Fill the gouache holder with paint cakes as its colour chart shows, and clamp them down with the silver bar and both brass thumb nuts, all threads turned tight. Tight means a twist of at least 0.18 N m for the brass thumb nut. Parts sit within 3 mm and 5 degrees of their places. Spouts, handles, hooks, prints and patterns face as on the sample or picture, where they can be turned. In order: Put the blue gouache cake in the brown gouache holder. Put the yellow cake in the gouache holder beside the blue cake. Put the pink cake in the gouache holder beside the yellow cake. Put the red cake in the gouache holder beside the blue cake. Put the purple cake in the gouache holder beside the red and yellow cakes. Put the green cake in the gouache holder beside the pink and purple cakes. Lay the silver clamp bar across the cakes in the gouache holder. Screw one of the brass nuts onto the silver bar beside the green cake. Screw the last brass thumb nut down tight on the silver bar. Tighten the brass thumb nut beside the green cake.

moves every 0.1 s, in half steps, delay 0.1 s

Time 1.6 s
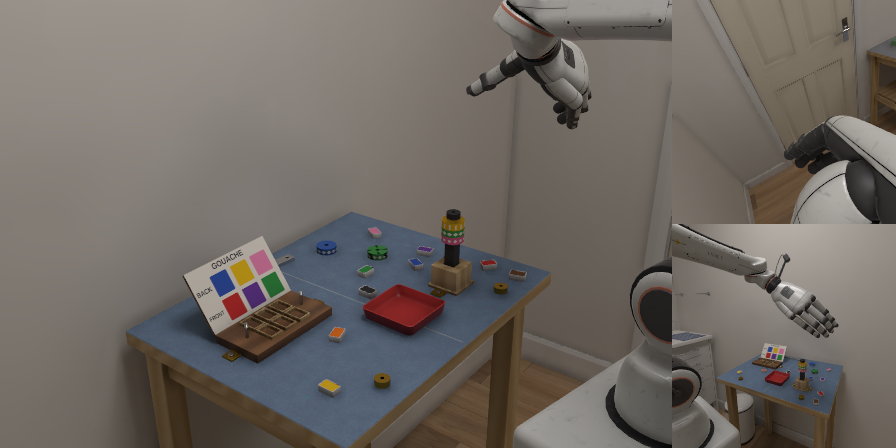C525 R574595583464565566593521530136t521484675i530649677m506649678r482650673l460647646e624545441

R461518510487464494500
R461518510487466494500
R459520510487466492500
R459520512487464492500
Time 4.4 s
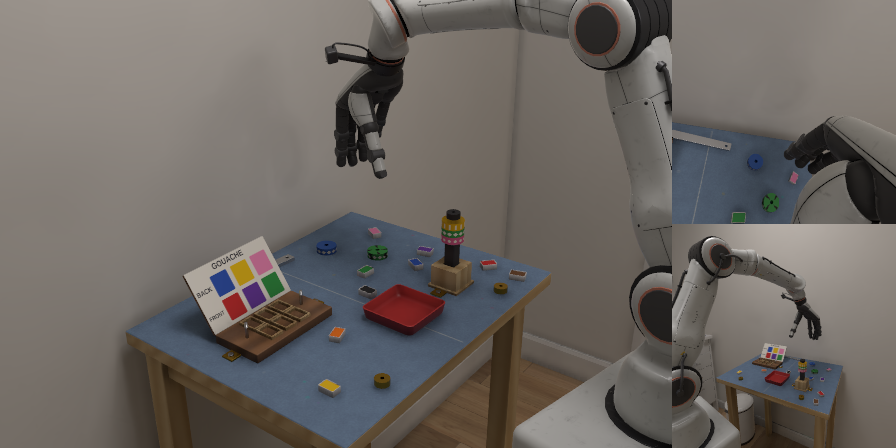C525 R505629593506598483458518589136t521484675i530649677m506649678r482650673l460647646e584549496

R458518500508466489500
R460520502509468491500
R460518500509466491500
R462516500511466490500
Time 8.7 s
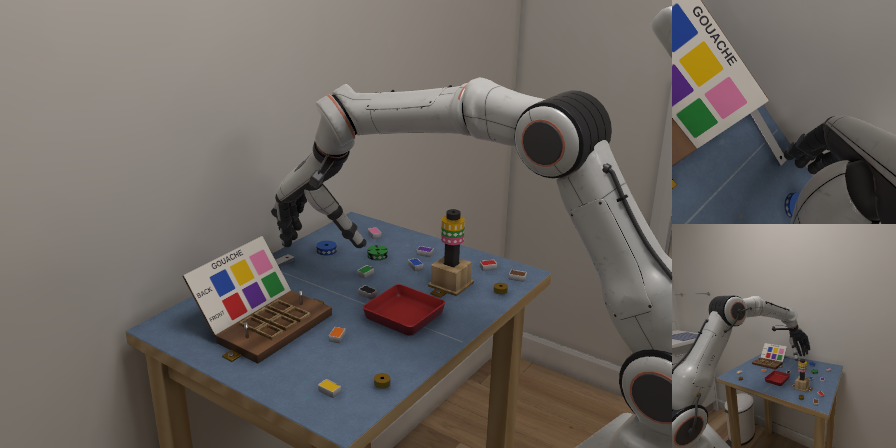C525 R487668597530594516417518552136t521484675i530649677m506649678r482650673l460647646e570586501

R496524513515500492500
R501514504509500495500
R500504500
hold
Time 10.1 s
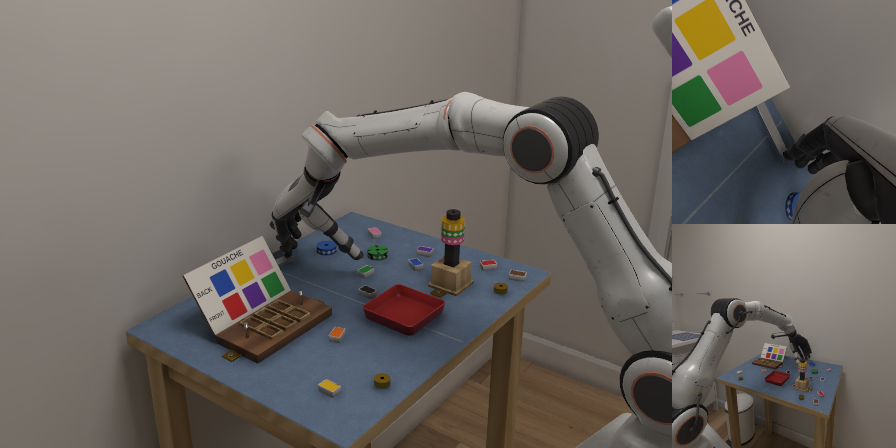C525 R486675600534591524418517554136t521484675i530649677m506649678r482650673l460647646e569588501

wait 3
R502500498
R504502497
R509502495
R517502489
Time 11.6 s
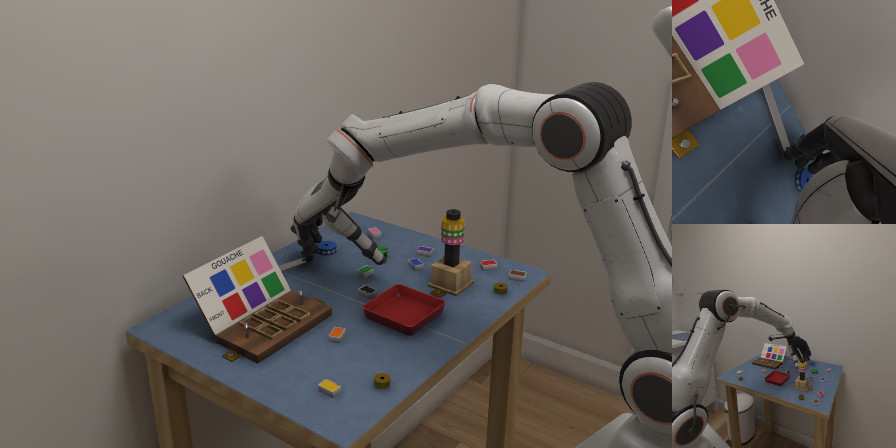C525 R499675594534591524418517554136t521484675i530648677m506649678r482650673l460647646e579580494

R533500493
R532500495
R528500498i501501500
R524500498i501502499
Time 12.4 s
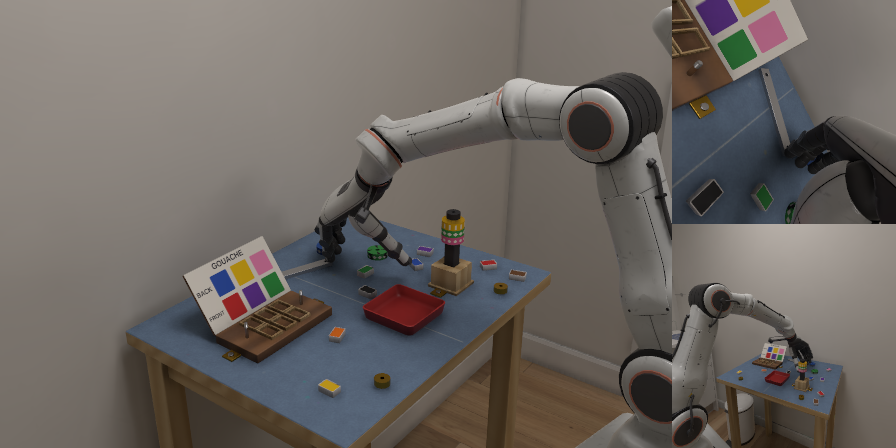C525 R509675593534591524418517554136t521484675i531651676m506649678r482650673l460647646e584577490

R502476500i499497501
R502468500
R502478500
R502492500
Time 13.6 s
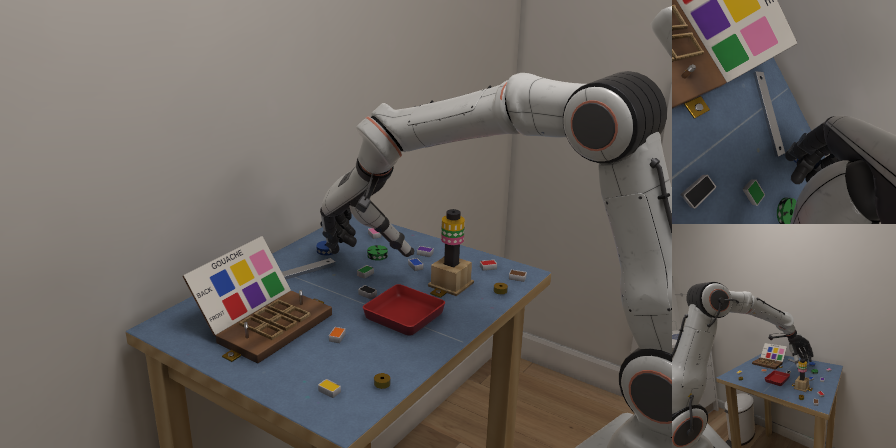C525 R510671593535591524418518554109t521484675i528645678m510584653r483592662l463611655e585576490

Ri495504498m500488469r502482452l506465439
Ri499501500m501497490r501499485l501495465
Ri499500500m501499493r501500497l500502488
Ri499500500r500500497l501501494
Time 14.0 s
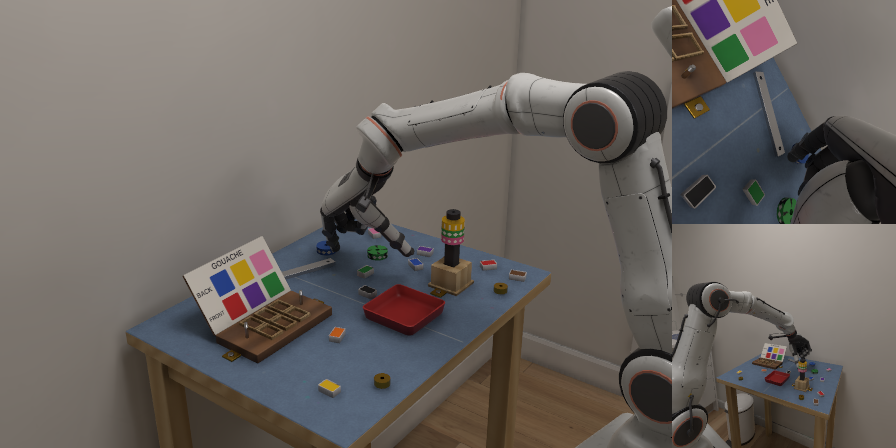C525 R510671593535591524418518554099t521484675i523649676m508561608r486556600l470554590e585576490

Rr500500497l500501496
Rr500500497
Rt500502501i499492502r500501497
R504498499496494503500t500507502i500486502
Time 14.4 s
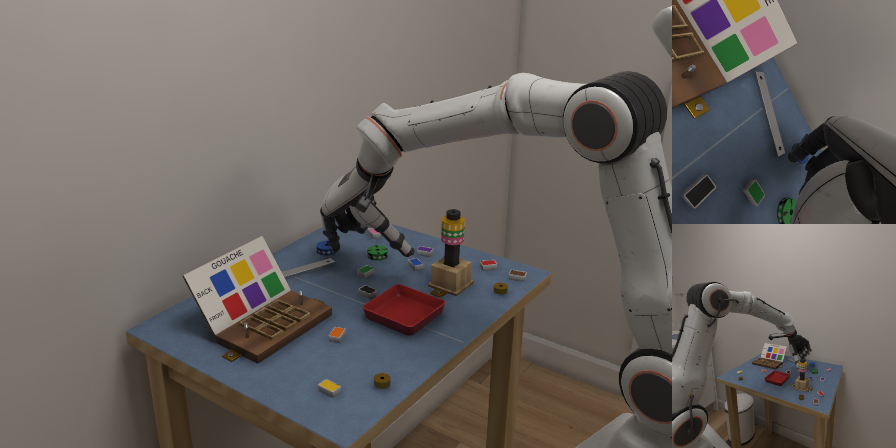C525 R510671593535591524418518554098t521485675i522647677m509562605r486556595l470555585e585576490

R506496499493486507500t500512501i500483501
R508496501491482509500t500513501i500488500
R508498501491482509500i500489500
R510498502489482510500i500487500
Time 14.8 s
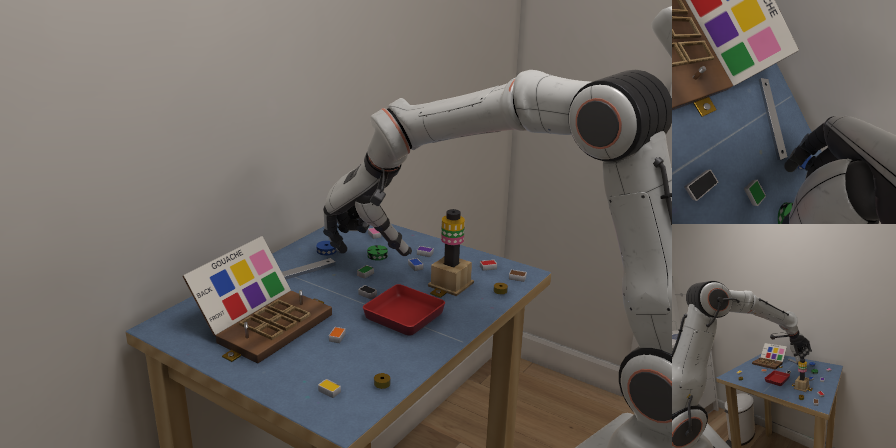C525 R511671593527593523411516543073t522500678i521627678m509562605r486557594l470555585e587576490

R510496502489482508500t500503498i500488500
R513496504489482508500t500508499i500488495
R513498504489484508500t500510500i500488487
R515498506489484508500t500512500i502488480
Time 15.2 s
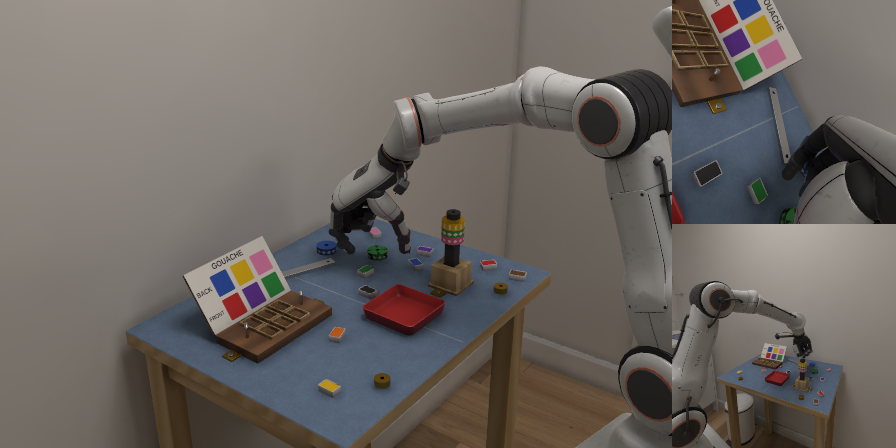C525 R513670594519596519405513529056t522507677i522609672m509562605r486557594l470555585e589577493

R515498506489482508500t500512500i502489484
R515496508489482506500t500510498i501497492
R515496508489482506500t500509493i500497498
R517498506486482504500t500511485i500498500
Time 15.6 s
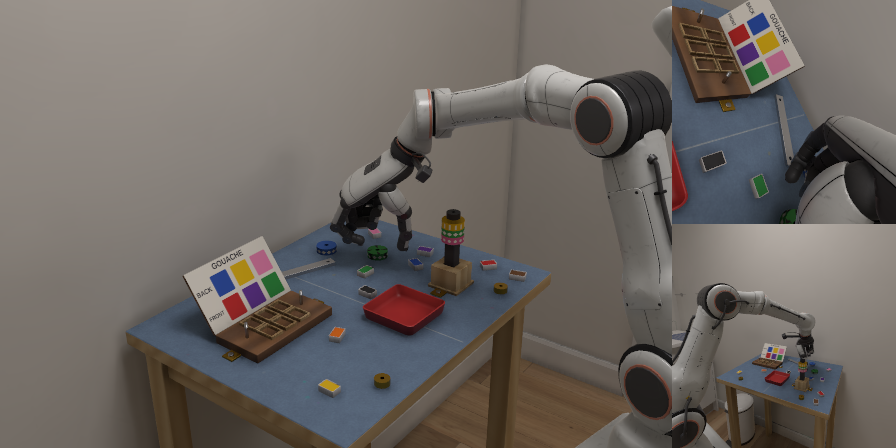C525 R515670595513598513402511515038t522521674i523600656m509562605r486557594l470555585e589578498

R519498507486482504500t501511480
R519498507486484504500t501510485
R519498507488484504500t500503501i501495499r500500499l500500499
R520498509488482502500t499496505i500499500
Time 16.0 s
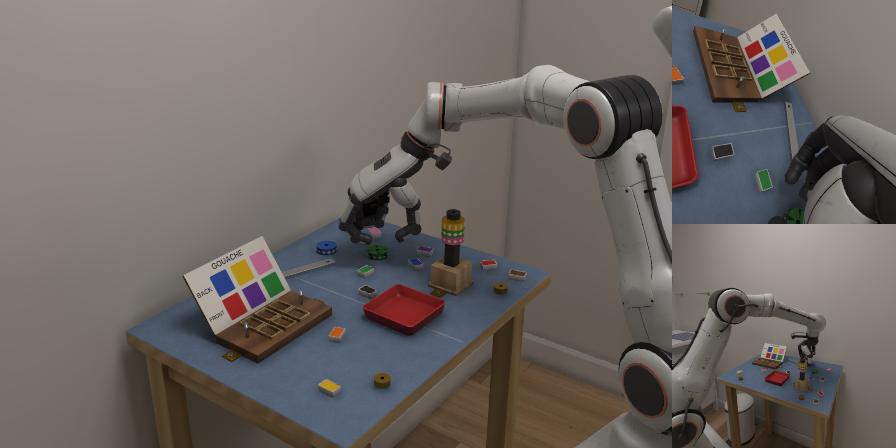C525 R519670596508599506400508500024t523534657i524596656m509562605r486557594l470555585e589582505

R518500509486482502500t501500498
R520500509486482502500t501503494l501500500
R520500509488482502500i500501500
R520500509488484500500t500502498
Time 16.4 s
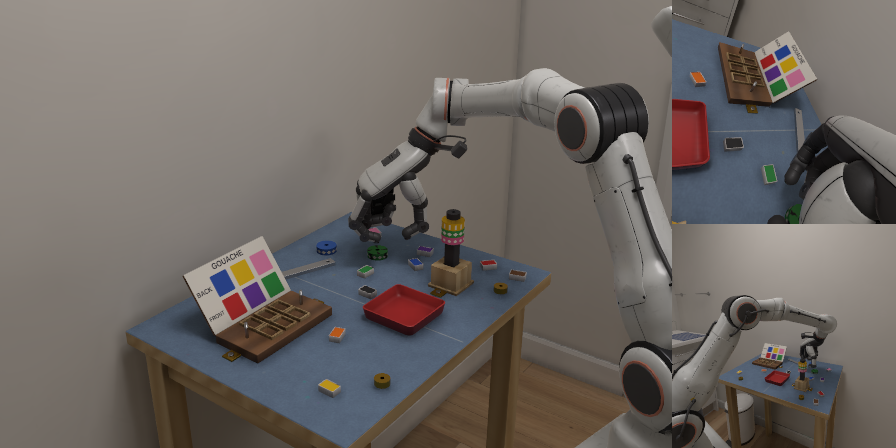C525 R523670598506600498401506485023t523535655i524596656m509562605r486557594l470555584e588587514

R520500509488482500500
R520500509488482500500t500501500
R520502509486482498500
R520502509486482498500
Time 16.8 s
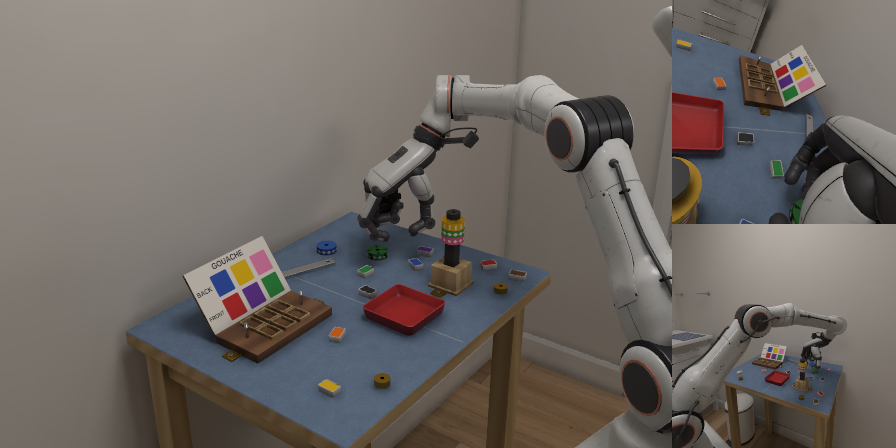C525 R527670600506599490404503471022t523536655i524597656m509562605r486557594l470555584e587595523

R520504511488482498500
R518506509488484498500
R515510508487482496500
R513512506487482496500
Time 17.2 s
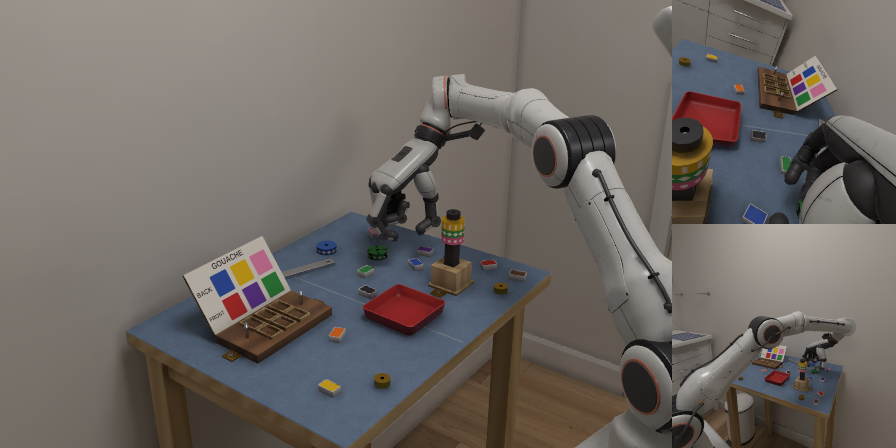C525 R531672601509598482409501458022t523536655i524597656m509562605r486557594l470555584e585606533

R511516506489482496500
R509520503491488497500
R504522499
R502514498
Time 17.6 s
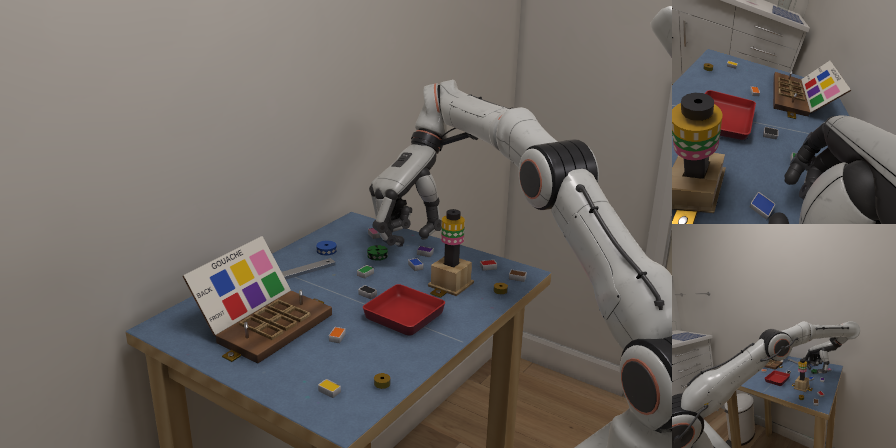C525 R533676602512597477413499450022t523536655i524597656m509562605r486557594l470555584e583616539

hold
hold
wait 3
R500500498
hold
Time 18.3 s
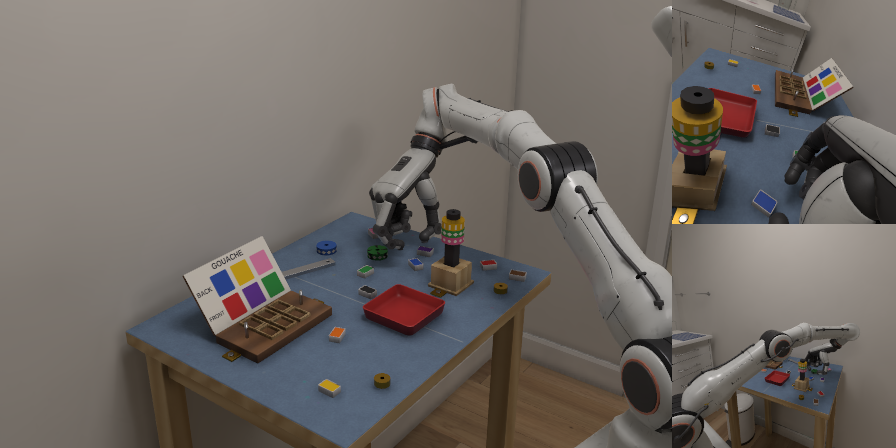C525 R533677602513597477413500450022t523536655i524597656m509562605r486557594l470555584e583616539

hold
hold
R505504491502510500500t501505500i500496500
R506510485502520500500i501495500
R508510483500522500500
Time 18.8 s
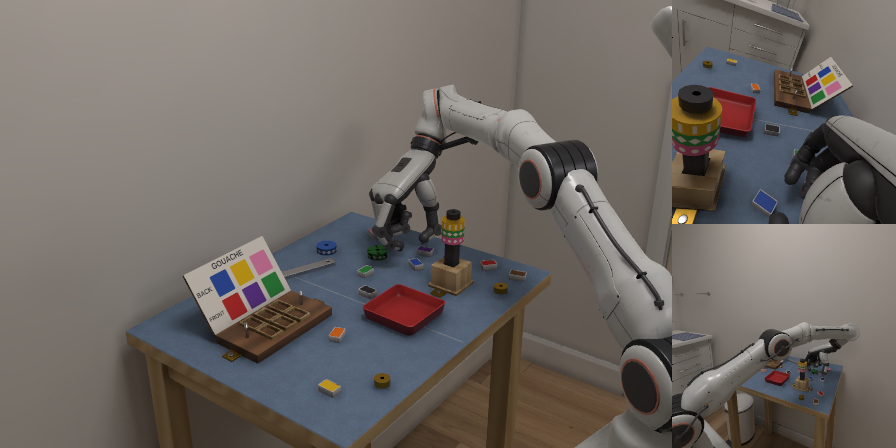C525 R533678601512597477411500455018t524538655i524595656m509562605r486557594l470555584e584610536

R508514485500520500500t500502500i500495500
R508518485500514502500i500495500
R506520485t500502500i500495500
R504516489t500503500i501495500
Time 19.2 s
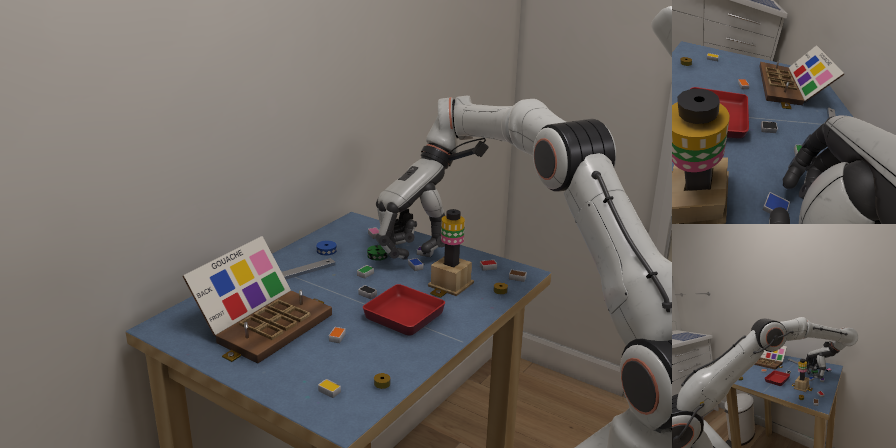C525 R534682598509596475406500466012t524542655i525589657m509562605r486557594l470555584e587603532

R501510494t500504500i501495500
Rt500504500i501495500
Rt500504500i500495500
Rt500504500i500495500
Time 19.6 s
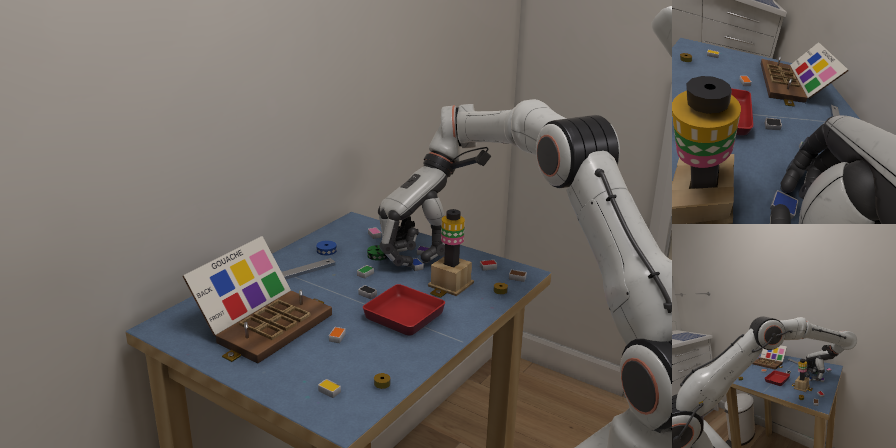C525 R534684597508597475406500466005t524546655i526583657m509562605r486557594l470555584e587603531

R500498498t500504500i500495500
Rt500501498i500498498
R500498498t501503497i501496497m500500497r500501497l500501498
R500492498t501506496i501494496m500500495r500500496l501500496
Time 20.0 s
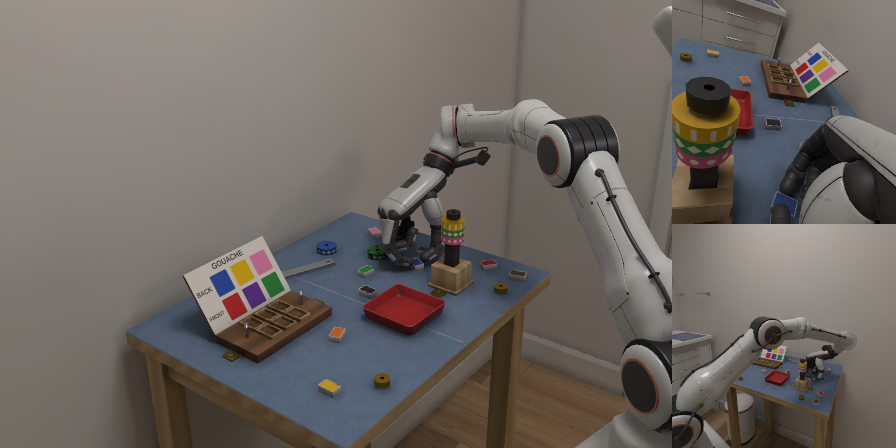C525 R534684597508597475406500466004t524546655i526581657m509562605r486557593l470555584e587603531

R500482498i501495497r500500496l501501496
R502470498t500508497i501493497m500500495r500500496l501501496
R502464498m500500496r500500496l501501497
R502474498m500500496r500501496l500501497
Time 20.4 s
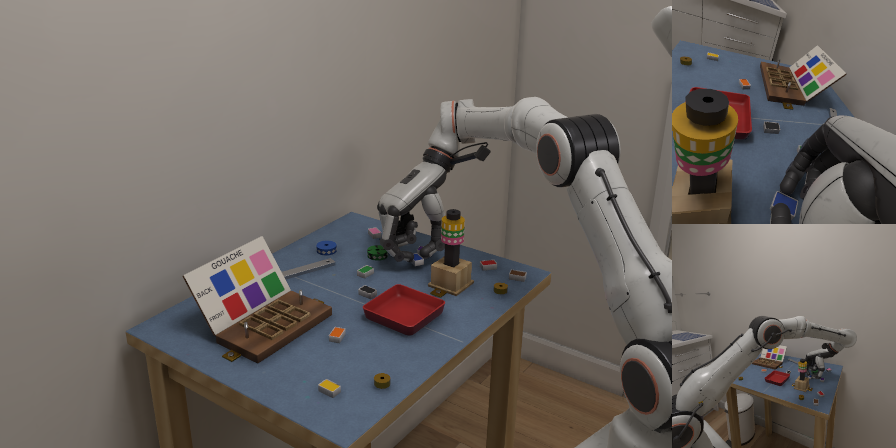C525 R534681597508597476406500466004t524546655i526581657m509562599r486557589l470557580e587602531

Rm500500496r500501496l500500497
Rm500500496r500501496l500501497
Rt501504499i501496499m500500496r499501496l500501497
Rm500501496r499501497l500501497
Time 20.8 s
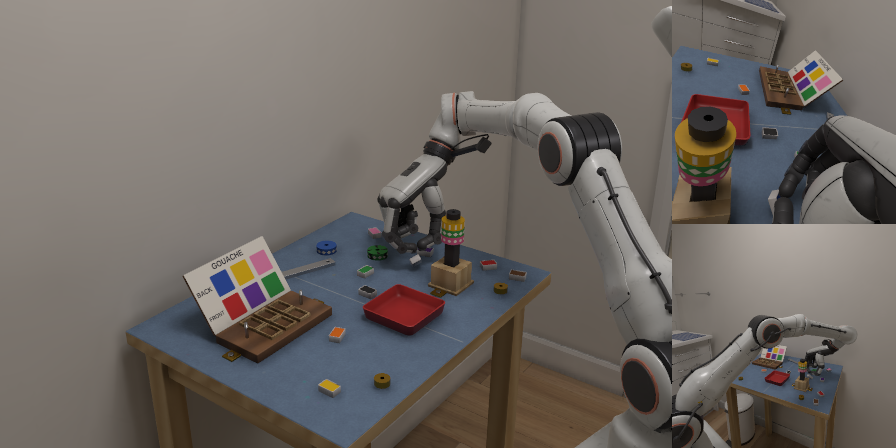C525 R534678597508597475406500466000t525554652i527575654m509562593r486558583l470558575e587601530

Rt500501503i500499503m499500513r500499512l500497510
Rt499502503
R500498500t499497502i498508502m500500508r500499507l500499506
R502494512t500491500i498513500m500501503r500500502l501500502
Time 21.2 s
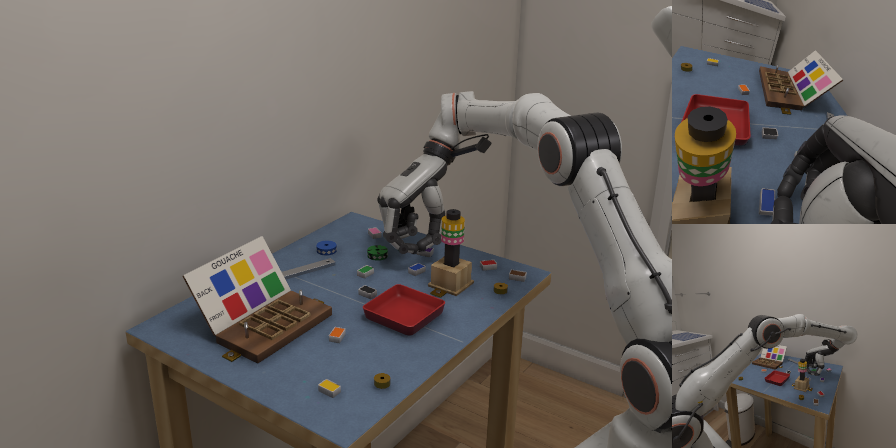C525 R534678597508597475406500466000t524555655i527575657m509561604r486557593l469555583e587602530

R505494521t500485501i498517499
R508498523t500485501i498516500
R505498519l500500501
R503498510t499495499i499505500
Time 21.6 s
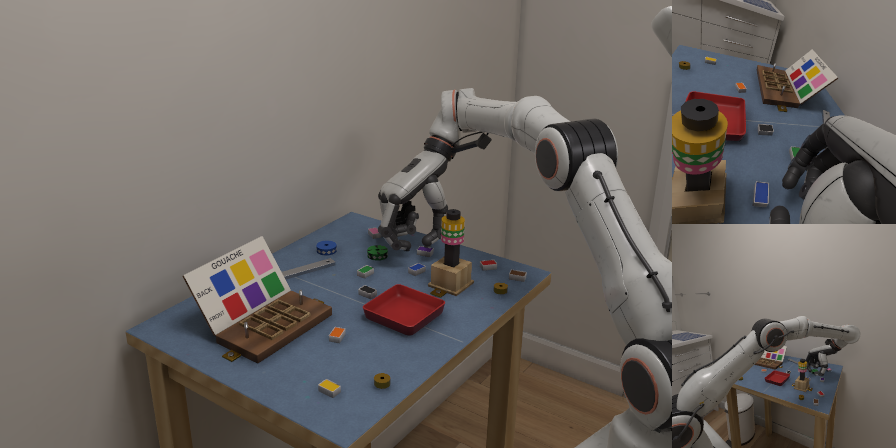C525 R535677601508597475406499466018t524539656i524594657m509562605r486557593l470555584e587607534

Rt500499499
R500500498
hold
hold
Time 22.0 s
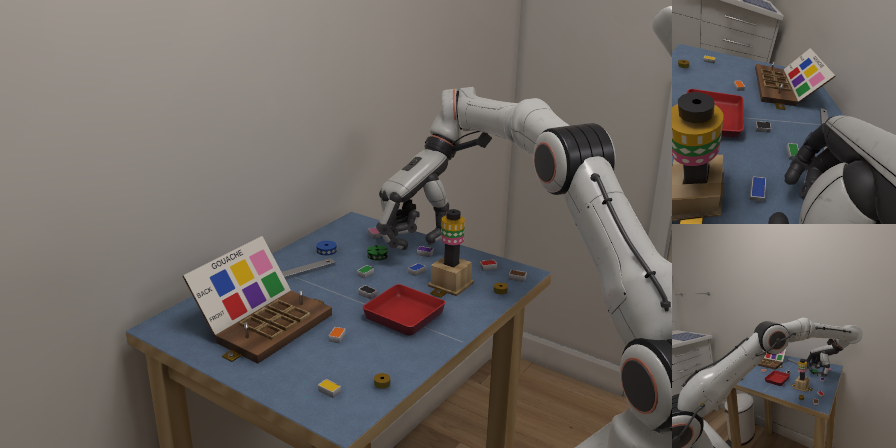C525 R535677602508597475406500466022t524536655i524597657m509562605r486557594l470555585e587607535

hold
R499496496502486500500t499496500i499504500
R497496492502474500500
R494496487500470498500i500503500
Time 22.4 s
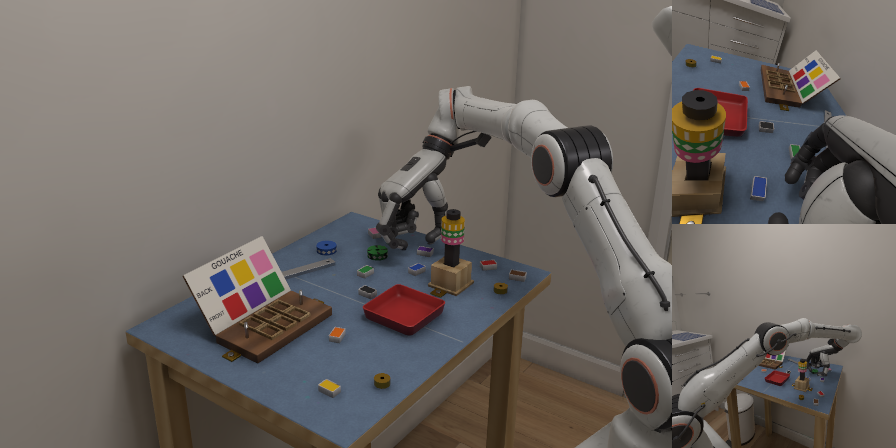C525 R535677602511597477410500457026t523534655i523600657m509562605r486557594l470555585e585610536

R493496481498468498500
R493498479500470500500
R492500477500474500500
R498500484498484498500
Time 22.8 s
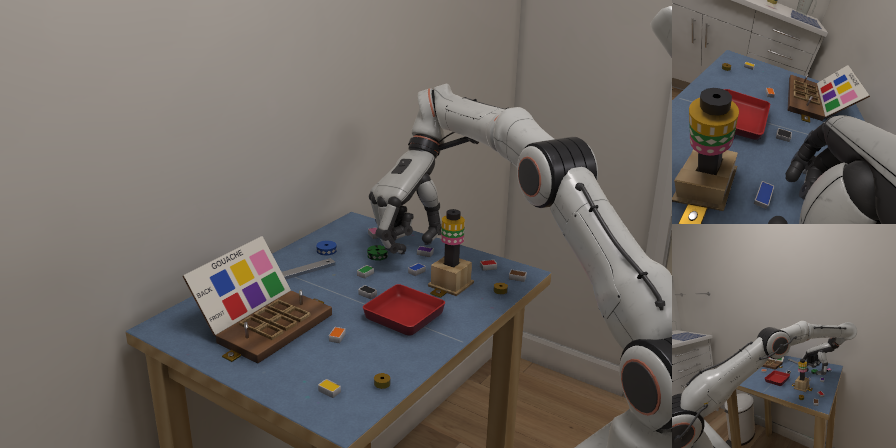C525 R533677598515597481421500439027t523533655i524601657m509562605r486557594l470555585e581614537

R499500494498494498500
R502500498
hold
hold
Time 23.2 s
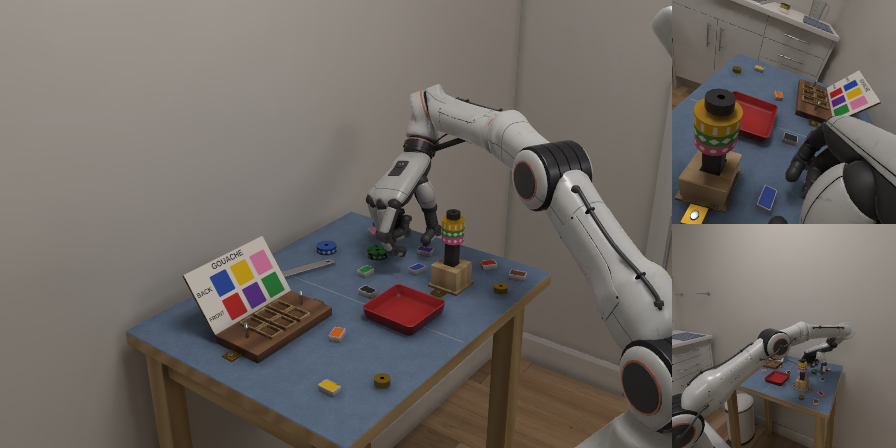C525 R533677597516597480423500436027t523533655i524601657m509562605r486557594l470555585e580615538

R502512484t501506500i500498500
R501524469500498500500t501508500i500495500
R504526471i500495500
R508522483i500495500
